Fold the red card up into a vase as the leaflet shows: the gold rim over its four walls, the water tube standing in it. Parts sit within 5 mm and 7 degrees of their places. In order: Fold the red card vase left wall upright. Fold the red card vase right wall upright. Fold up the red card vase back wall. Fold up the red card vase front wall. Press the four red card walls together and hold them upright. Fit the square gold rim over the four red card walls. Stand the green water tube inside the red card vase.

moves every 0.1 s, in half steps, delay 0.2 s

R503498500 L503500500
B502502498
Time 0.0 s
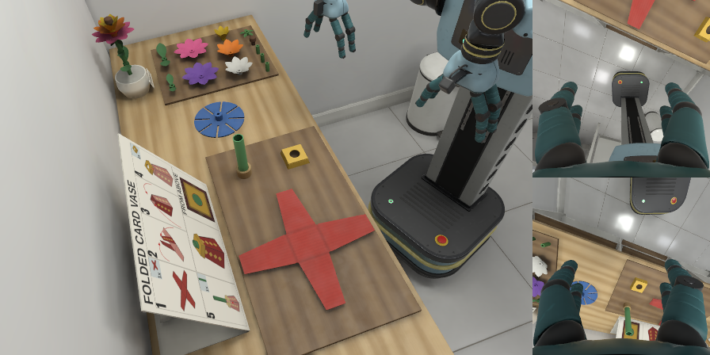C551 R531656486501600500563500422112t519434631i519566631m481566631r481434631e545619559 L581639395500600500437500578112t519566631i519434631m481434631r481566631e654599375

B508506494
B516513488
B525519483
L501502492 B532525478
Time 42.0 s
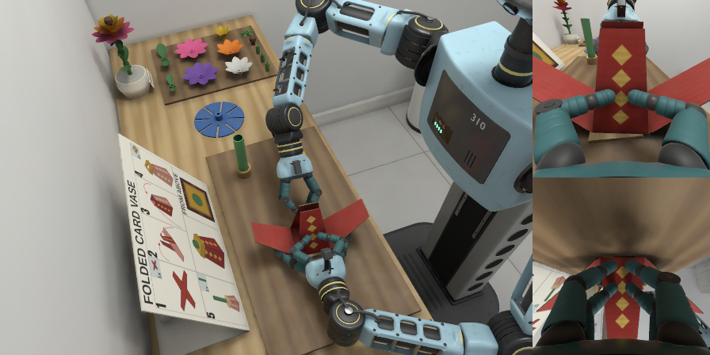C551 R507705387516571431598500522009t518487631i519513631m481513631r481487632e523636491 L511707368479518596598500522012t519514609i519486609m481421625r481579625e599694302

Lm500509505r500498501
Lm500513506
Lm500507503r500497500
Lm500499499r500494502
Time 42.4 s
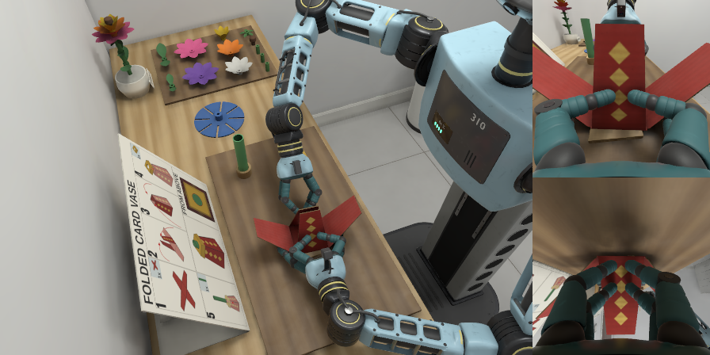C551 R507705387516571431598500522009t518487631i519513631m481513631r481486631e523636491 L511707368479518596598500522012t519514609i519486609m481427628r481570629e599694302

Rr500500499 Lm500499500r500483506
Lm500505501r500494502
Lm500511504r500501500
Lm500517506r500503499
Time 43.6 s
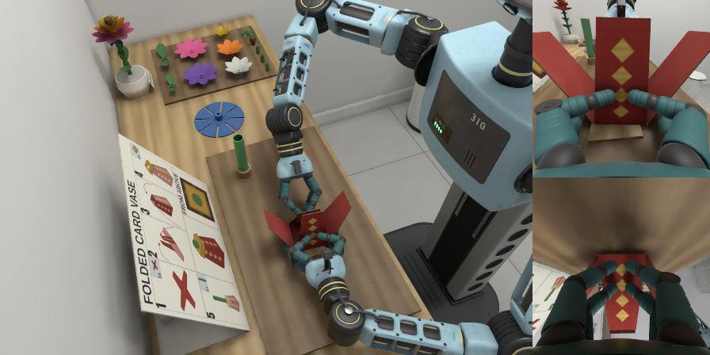C551 R507705387516571431598500522009t518487631i519513631m481513631r481487630e523636491 L511707368479518596598500522012t519514609i519486609m481440632r481552634e599694303

Lr500483501
Lr500483500
Lr500483499
Lr500483499
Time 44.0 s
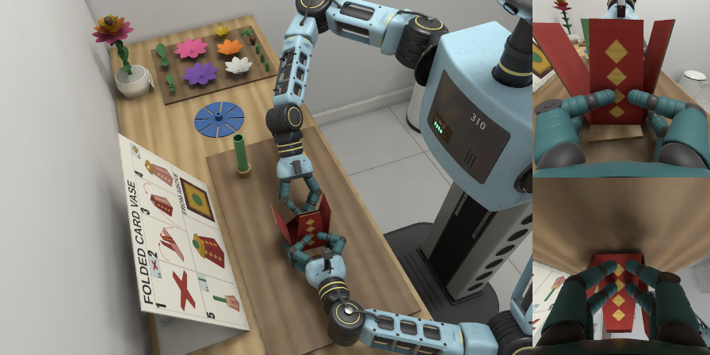C551 R507705387516571431598500522009t518487631i519513631m481513631r481486631e522636491 L512706368479518596598500522012t519514609i519486609m481439631r481540636e599694302

hold
hold
hold
R501500504m500501501 Lr500483497
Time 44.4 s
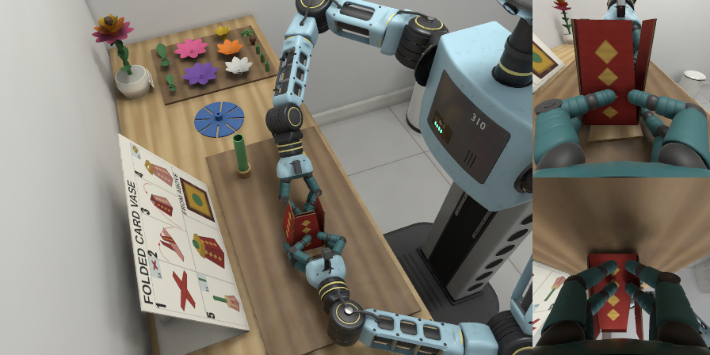C551 R507705387515571431598500522009t518487631i519513631m481513631r481486631e522636491 L512706368479518596598500521012t519514609i519486609m481438631r481532636e599694302

R500500510
R500500513r500501499 Lm500505501r500484497
R500500510 Lm500507502r500487498
R500500507
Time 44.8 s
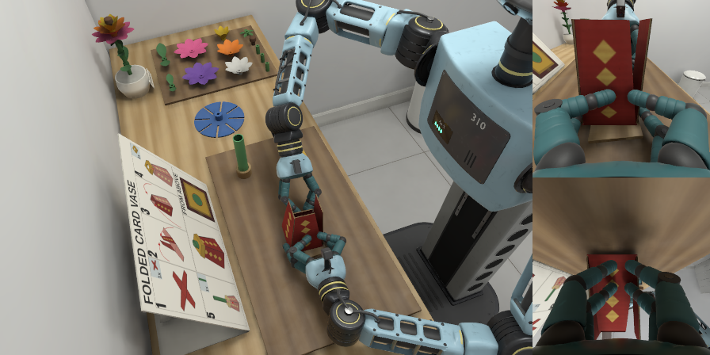C551 R507705388515571431598500522009t518487631i519513631m481512631r481487631e523636492 L512706368479518596598500521012t519514609i519486609m481436630r481528635e599694302

R501500504
Rm500503500r500499500
Rm500503501r500499501
R503498500
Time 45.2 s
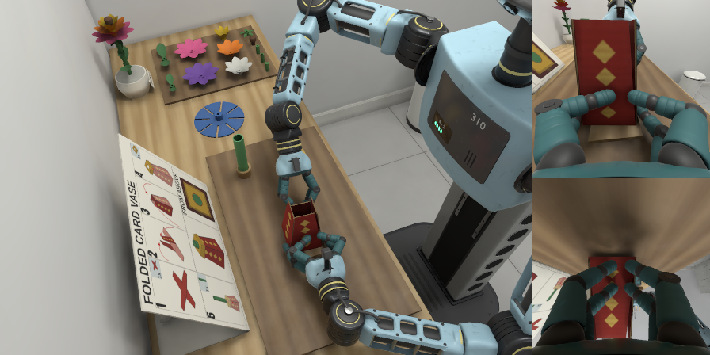C551 R507705389515571431598500522009t518487631i519513631m481512631r481488630e524637493 L512706368479518596598500521012t519514609i519486609m481437630r481528635e599694303

Rm500503501
hold
hold
hold
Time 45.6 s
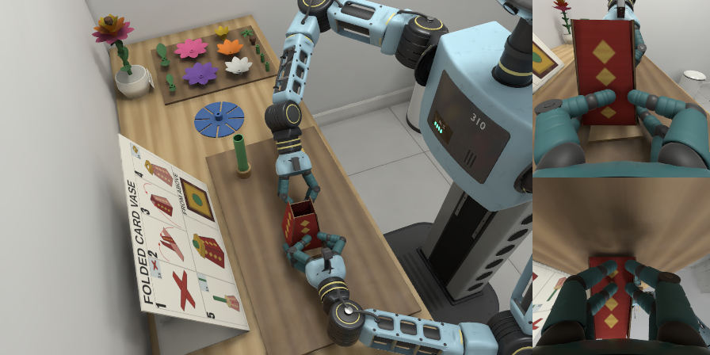C551 R507705389515571431598500522009t518487631i519513631m481513631r481487631e524637493 L512706368479518596598500521012t519514609i519486609m481437630r481528635e599694302

Rm500503501
R503500498
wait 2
R500498507t500493500i500507500m500510500r500493499
R499496518t500482500i500519500m500524499r500479499
R494492539t500471500i500529500m500540497r500470499
R491490562506500501500t500466500i500535500m500540497r500466500
R491486582518500504500i500526500m500523499 L502500499
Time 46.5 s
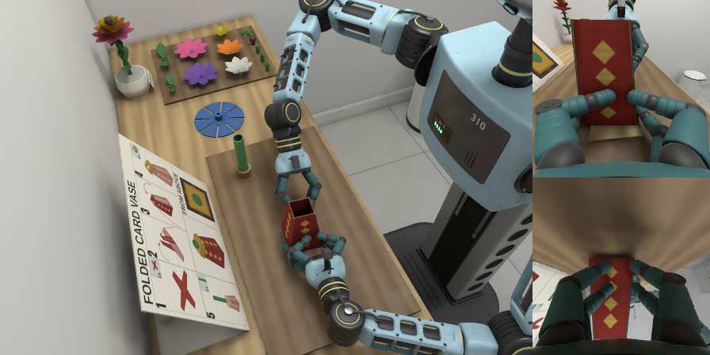C551 R506705392515571431598500522040t518471631i519527631m481532631r481471631e526637496 L511706368479518596598500521012t519514609i519486609m481437630r481527635e599694302

R493484595532498509500m500508501 L503500498
R499484596545496514500e534474529 L507500492
R503486590554494515500 L509500488e507504502
R505486586559494516500 L511500484e508504504
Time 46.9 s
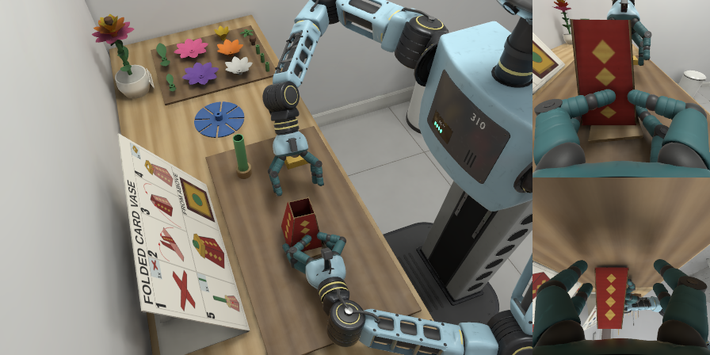C551 R505703409513581443597501523089t518447631i519552631m481554631r481448631e534635504 L512706368479518596598500522012t519514609i519486609m481436630r481527635e599694302

R506488585559494516500 L510500483e508504504
R505492586559494516500 L510500483e508504501
R503500585558494514500e499498498 L511500484e508504501
R500514577548496511500 L511500484e508504501
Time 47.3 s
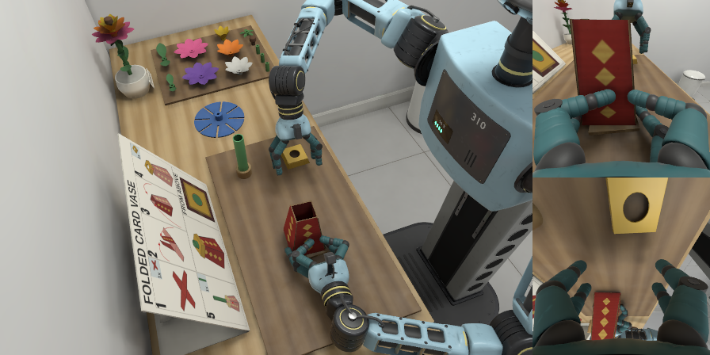C551 R506701425506597474596502527090t518447631i519553631m481554631r481447631e537632506 L513707365479518596598500522012t519514609i519486609m481436630r481527635e601695303

R498528561535496506500 L509500488e507502502
R497532542521498504500 L506500491e504502502
R498528527512498503500
L503500498
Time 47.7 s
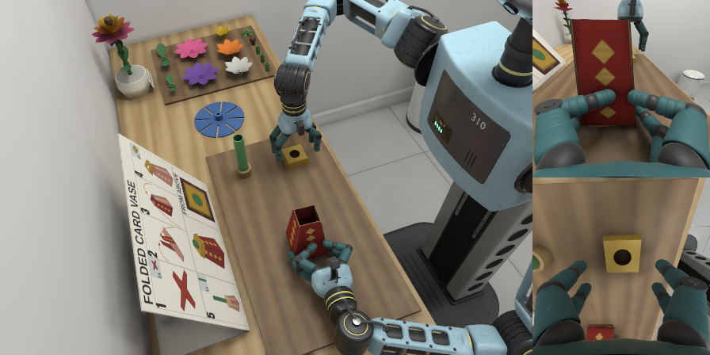C551 R505706438501600498595500530090t518447631i519553631m481554631r481447631e537633506 L515707363479518596598500522012t519514609i519486609m481436630r481527635e603695303

R501506504 L503500498
hold
hold
hold
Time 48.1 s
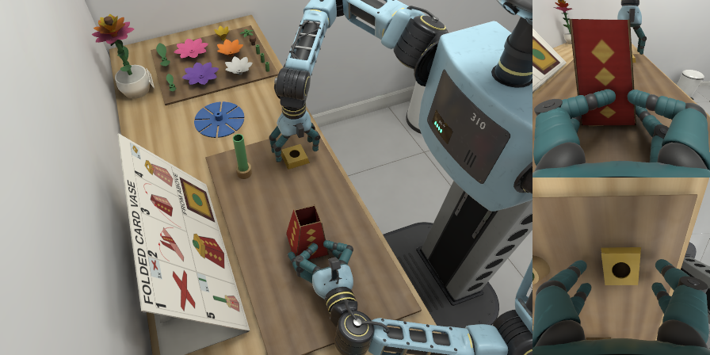C551 R505707439500600500595500530090t518447631i519553631m481554631r481447631e537634506 L515707362479518596598500522012t519514609i519486609m481436630r481527635e603695303

R500512500t500512500i500489500m500489500r500512500
R500526500e493514498
R500532500t500512500i500489500m500489500r500512500e492516493
R503530500t500512500i500489500m500489500r500512500e494512495
R503518500t500512500i500489500m500489500r500512500
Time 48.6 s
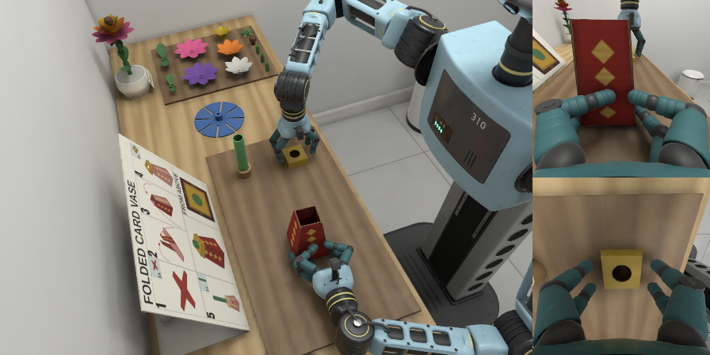C551 R505712439500600500595500530067t518459631i519543631m481543631r481459631e536635505 L515707362479518596598500522012t519514609i519486609m481436630r481527635e603695303

Rt500512500i500488500m500489500r500512500
Rt501500500i500497500r500511500
R502500499t500504499i500492499m500493499r500506499
Rt500510498i500484497m500485497r500513497
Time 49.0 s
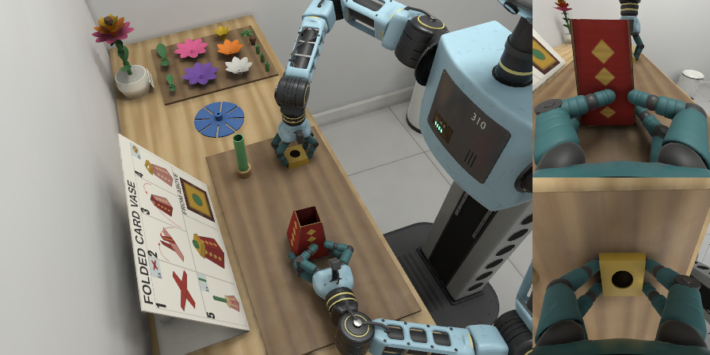C551 R505713439500600500595500530054t519466631i519537631m481537631r481466631e536636505 L515707362479518596598500522012t519514609i519486609m481436630r481527635e603695303

Rt500515497i500478496m500479496r500520495
Rt500514497
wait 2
R502474496
R502448489
R504426462
R505420434502502499500
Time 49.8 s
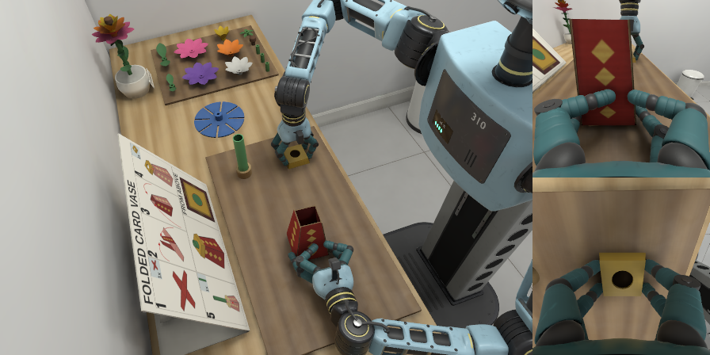C551 R505710438500600500595500530052t519468630i519536631m481536631r481467631e536635505 L515707362479518596598500522012t519514609i519486609m481436630r481527635e603695303

R506422408502504499500e438452434
R508428397500504500500
R510432393500506500500
R510432393
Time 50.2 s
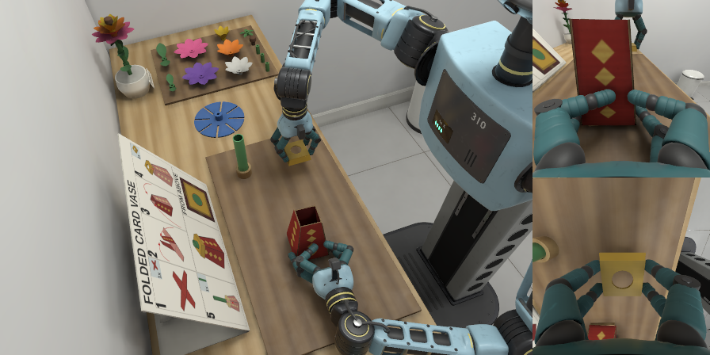C551 R505697427500600501596500529052t519468630i519536631m481536631r481467631e527628496 L515707362479518596598500522012t519514609i519486609m481436630r481527635e603696303

R509434391499504498500
R509436391497504500500e463456403
R509442388497504500500
R509448386498504501500
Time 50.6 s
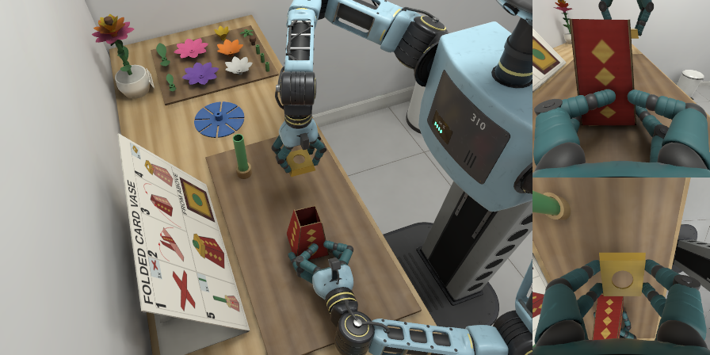C551 R507685407500600501597499526052t519468630i519536631m481536631r481467631e518620479 L515707362479518596598500522012t519514609i519486609m481436630r481527635e603696303

R510464380498504501500
R510478380e485484384
R509492391497502500500e491492394
R506500408e497498412
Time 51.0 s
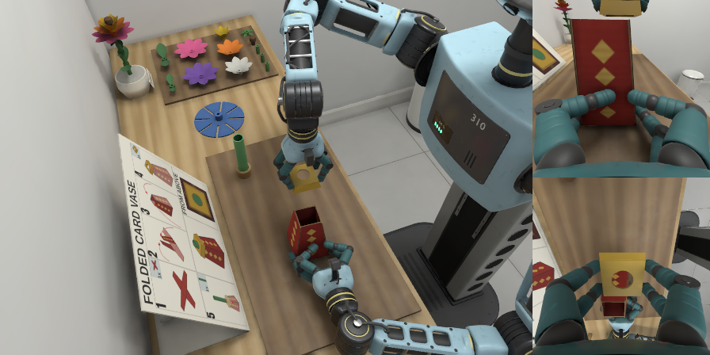C551 R508677384500600501597499523052t519468630i519536631m481536631r481467631e514615459 L515707362479518596598500521012t519514609i519486609m481436630r481527635e603696303

R505504434
R505504456
R502502479
hold
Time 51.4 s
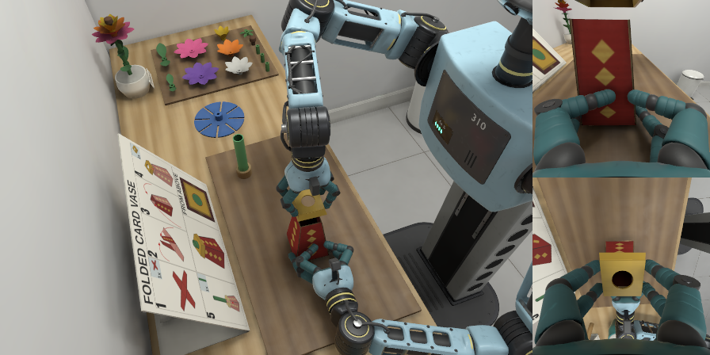C551 R509677370501600501597499523052t519468630i519536631m481536631r481467631e514615445 L515707362479518596598500521012t519514609i519486609m481436630r481527635e603695303

R500500500
hold
hold
hold
hold
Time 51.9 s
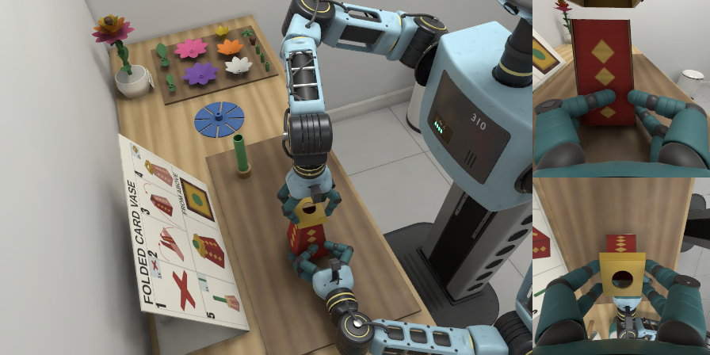C551 R509677369500600500597500523052t519468630i519536631m481536631r481467631e514615445 L515707362479518596598500522012t519514609i519486609m481436630r481527635e603695303

R500500503
hold
R500500503
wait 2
R500506500
R500514500
R500520500
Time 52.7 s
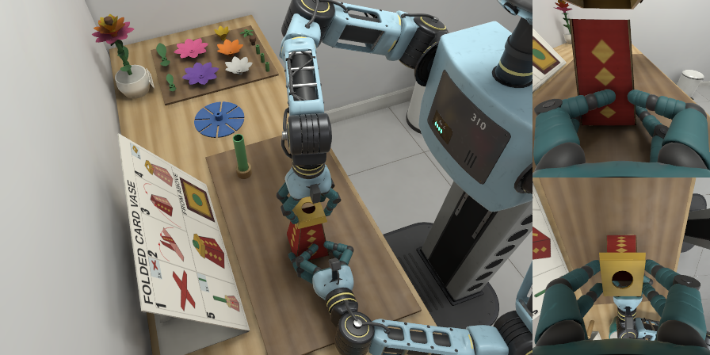C551 R509677369500600500597500523052t519468630i519536631m481536631r481467631e514615445 L515707362479518596598500522012t519514609i519486609m481436630r481527635e603695303

R500524500
R501524502
R501522502
R501518502
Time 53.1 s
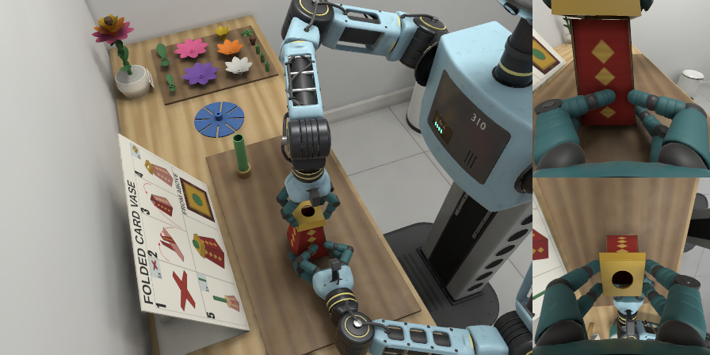C551 R508681368500600500597500523052t519468630i519536631m481536631r481467631e513617444 L515707362479518596598500522012t519514609i519486609m481436630r481527635e603695303

R501514502
hold
hold
hold
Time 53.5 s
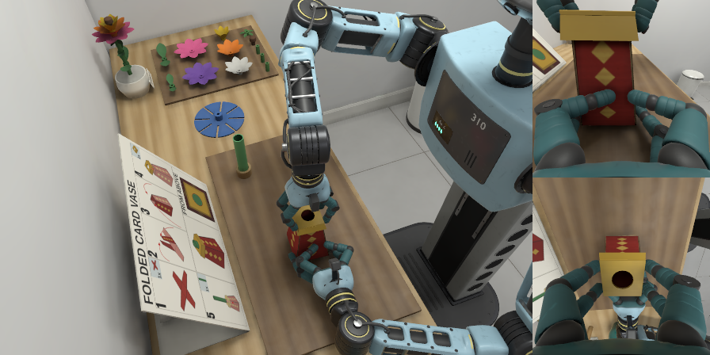C551 R509684368500600500597500523053t519468630i519536631m481536631r481467631e513619444 L515707362479518596598500522012t519514609i519486609m481436630r481527635e603695303

Rt500506500i500489499m500490499r500510499
Rt500501500i500499500m500499500r500501500
Rt500498500i500502500m500502500r500498500
Rt500496500i500504500m500504500r500496500
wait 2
Rt500498500i500500499m500499500r500497500
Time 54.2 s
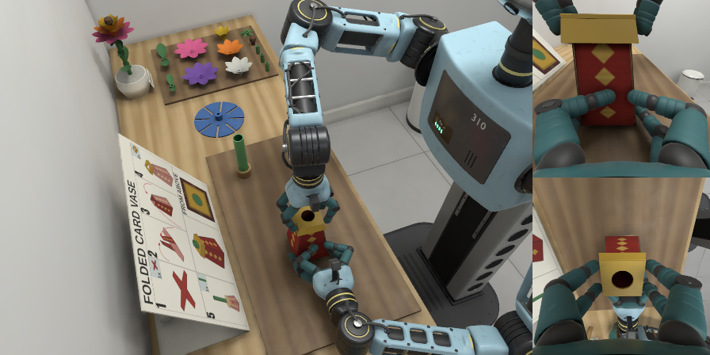C551 R509684368500600500597500523060t519463631i519540631m481540631r481463631e513619444 L515707362479518596598500522012t519514609i519486609m481436630r481527635e603695303

Rt500498500i500499500m500499500r500498500
R501484502
R501458502e507478500
R489440518
R466436548
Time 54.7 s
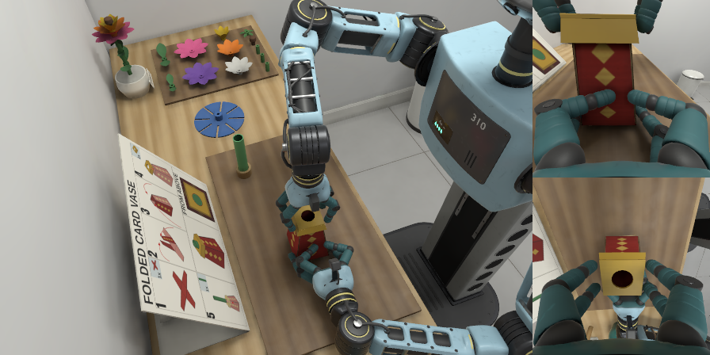C551 R509682369500600500597500523062t519461631i519540631m481540631r481461631e513617444 L515707362479518596598500522012t519514609i519486609m481436630r481527635e603695303

R443452578
R429472595e501500579
R422490603e504506579
R421496604e506510575
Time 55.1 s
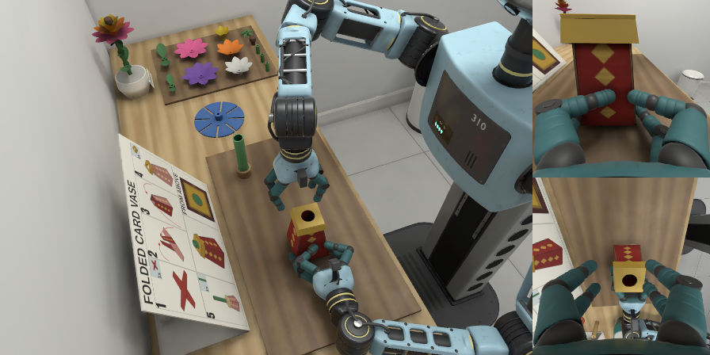C551 R500673380500600499597500523062t519461631i519539631m481540631r481461631e514615455 L515707362479518596598500522012t519514609i519486609m481436630r481527635e603695303

R421500604e508514571
R421500604e511516564
R420504607e510518557
R419506605e512516549
